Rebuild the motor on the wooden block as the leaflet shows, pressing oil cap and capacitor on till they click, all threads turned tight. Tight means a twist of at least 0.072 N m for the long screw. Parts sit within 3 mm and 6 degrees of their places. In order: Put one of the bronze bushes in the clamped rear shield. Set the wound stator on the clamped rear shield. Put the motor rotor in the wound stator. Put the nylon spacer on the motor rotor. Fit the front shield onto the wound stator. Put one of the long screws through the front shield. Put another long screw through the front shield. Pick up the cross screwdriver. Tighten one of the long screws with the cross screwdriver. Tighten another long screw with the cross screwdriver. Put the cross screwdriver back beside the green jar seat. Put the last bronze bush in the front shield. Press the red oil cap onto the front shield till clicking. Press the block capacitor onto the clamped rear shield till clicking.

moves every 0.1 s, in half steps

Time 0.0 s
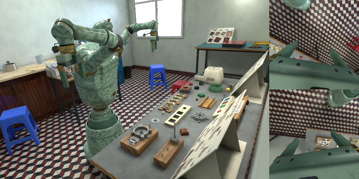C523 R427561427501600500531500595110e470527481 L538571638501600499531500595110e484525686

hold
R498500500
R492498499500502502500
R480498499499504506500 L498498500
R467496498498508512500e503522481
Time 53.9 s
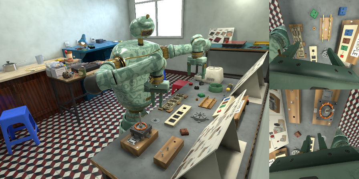C523 R521603434499600501405499531025e452563425 L591595512500600500558500418096e625560572

R608548552500468498500
R610548551500466498500
R610548551500466498500
R610550551500466498500
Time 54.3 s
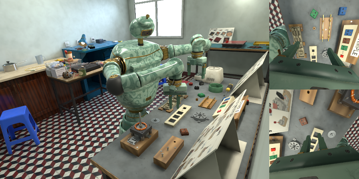C523 R544613444499600500400499507025e476567426 L591595512500600500558500418096e625560572

R608550550500468498500
R608548550500468498500
R608548550500466498500
R604546548499468496500
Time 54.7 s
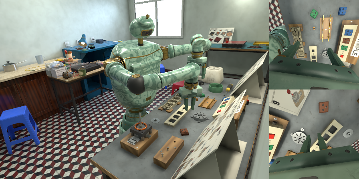C523 R564622453498600500401498486025e499571435 L591595512500600500558500418096e625560572

R593540544499472496500
R573532534500478498500
R552522523500484498500
R530514514499490496500
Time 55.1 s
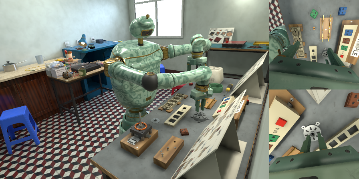C523 R583630462499600501406499467025e514574447 L591595512500600500558500418096e625560572

hold
R502502500
hold
R500500500500500500500
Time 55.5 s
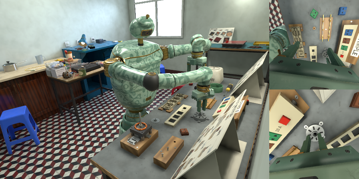C523 R585631463500600500406500465025e514575448 L591595512500600500558500418096e625560572

hold
hold
hold
R498498500500500500540
R498498500500500500540
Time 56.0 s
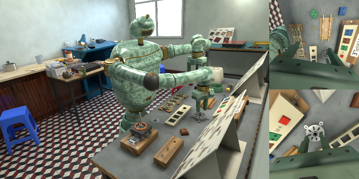C523 R585631463500600500406500465052e515574448 L591595512500600500558500418096e625560572

R500498500500500500540
R500500500500500500527
hold
hold
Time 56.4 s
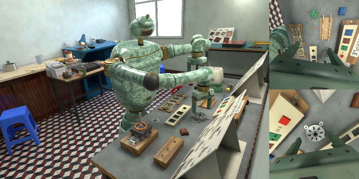C523 R585631462500600500406500465092e515574448 L591595512500600500558500418096e625560572

R496504503
R493516505
R491528505498500500500
R495538505
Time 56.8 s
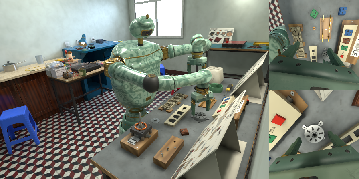C523 R584636463500600500406499465092e514577447 L591595512500600500558500418096e625560572

R497540505
R498534502
R498520500
R500508500500500498500
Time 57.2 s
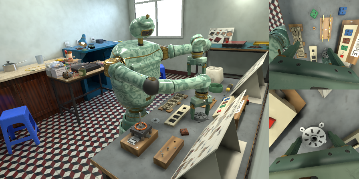C523 R583642463499600500406499465092e514581448 L591595512500600500558500418096e625560572

hold
hold
hold
R498498500500500500460
R498498500500500500460
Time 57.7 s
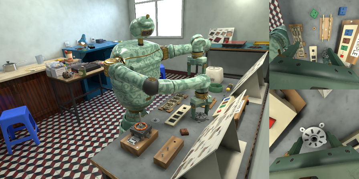C523 R583642463500600500406500465073e513581448 L591595512500600500558500418096e625560572

R498498500500500500460
R500500502500500500490
R500498502500500500490
R500498500500500500490
hold
R498498500
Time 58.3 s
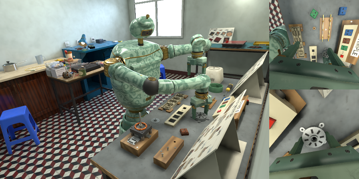C523 R584642463500600500406500465073e514581448 L591595512500600500558500418096e625560572

hold
hold
hold
R500482500
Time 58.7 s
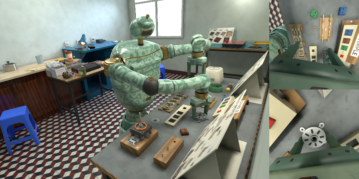C523 R583642463500600500406500465073e513581448 L591595512500600500558500418096e625560572

R500460500
R500430502
R494408501
R477400493500496500500e483446478
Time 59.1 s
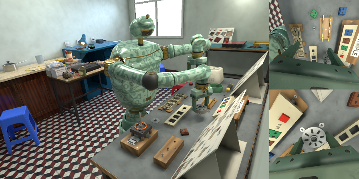C523 R583626463501600499406500465073e513573446 L591595512500600500558500418096e625560572

R451406485500492502500
R419428471500488502500
R394450462500484502500
R381462458502482502500
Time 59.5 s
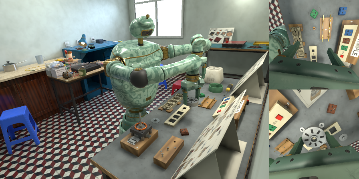C523 R568613458501600499410500457073e500564436 L591595512500600500558500418096e625560572

R379464458502482502500
R379462458500482502500
R379462458501480504500
R379462458501480504500
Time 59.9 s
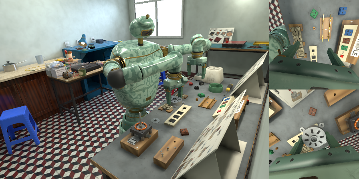C523 R543606449501600499416501445073e475559426 L591595512500600500558500418096e625560572

R379464458501482504500
R379466458500482502500
R379466458500482502500
R377472457500480502500
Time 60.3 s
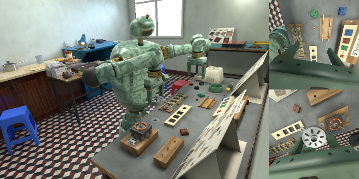C523 R515597439501600499426500433073e448555426 L591595512500600500558500418096e625560572

R377480457501480504500
R386490461501482504500
R401494467500486502500
R428496476500490502500
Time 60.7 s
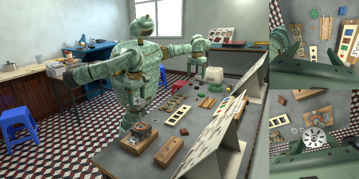C523 R492595432501600499434500424073e424557433 L591595512500600500558500418096e625560572

R451498485500492502500
R477498491
R492500497
hold
hold
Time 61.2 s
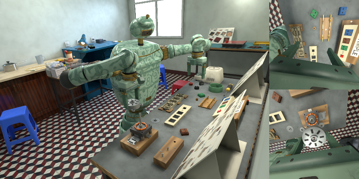C523 R488595430500600499437500423073e419559436 L591595512500600500558500418096e625560572

hold
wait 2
R513504490
R527510478502500500500
R537514473
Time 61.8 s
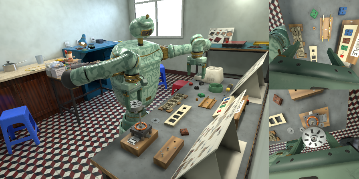C523 R492597427500600501437500423073e421558434 L591595512500600500558500418096e625560572

R537514473
R524516483500500498500
R511516492
R502514498
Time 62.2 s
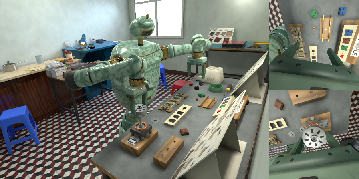C523 R496601424501600501437501423073e426559432 L591595512500600500558500418096e625560572

R498514500
R498526502
R498536502
R498542502
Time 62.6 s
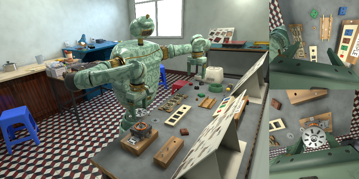C523 R496607424501600501436501423073e425561432 L591595512500600500558500418096e625560572

R500544502
R500544502
R498544500
R498542500
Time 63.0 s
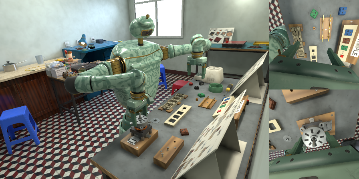C523 R496617424501600501436501423073e424564432 L591595512500600500558500418096e625560572

R500536500
R500524502
R500514502
hold
